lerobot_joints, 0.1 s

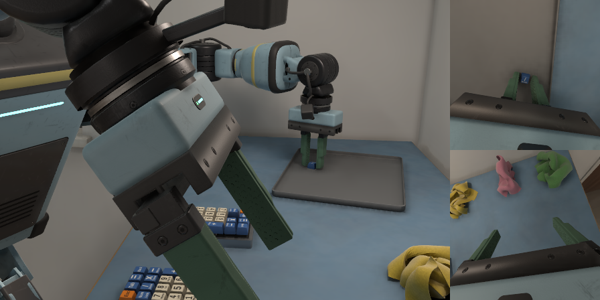R joints -24 146 61 79 -71 55 18, 690 -207 209, 52 22 -83, 39 -92 1, 110. L joints 133 89 -101 97 -90 91 -86, 417 574 19, 0 0 -100, -100 7 0, 25. Torso joints 341. Base. Camera 805 -443 363, -50 82 -28, 85 52 1
{"right_j1.pos": -23.8, "right_j2.pos": 145.6, "right_j3.pos": 61.3, "right_j4.pos": 79.5, "right_j5.pos": -71.5, "right_j6.pos": 55.4, "right_j7.pos": 17.8, "right_grip.pos": 100, "left_j1.pos": 133.3, "left_j2.pos": 89.4, "left_j3.pos": -101.0, "left_j4.pos": 97.0, "left_j5.pos": -89.9, "left_j6.pos": 90.6, "left_j7.pos": -86.4, "left_grip.pos": 23, "t1.pos": 341.0, "forward.pos": 0.0, "left.pos": 0.0, "turn_left.pos": 0.0}

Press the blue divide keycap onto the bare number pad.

{"right_j1.pos": -23.8, "right_j2.pos": 145.6, "right_j3.pos": 61.3, "right_j4.pos": 79.5, "right_j5.pos": -71.5, "right_j6.pos": 55.4, "right_j7.pos": 17.8, "right_grip.pos": 100, "left_j1.pos": 133.3, "left_j2.pos": 89.4, "left_j3.pos": -101.0, "left_j4.pos": 97.0, "left_j5.pos": -89.9, "left_j6.pos": 90.5, "left_j7.pos": -86.4, "left_grip.pos": 23, "t1.pos": 341.0, "forward.pos": 0.1, "left.pos": 0.0, "turn_left.pos": 0.0}
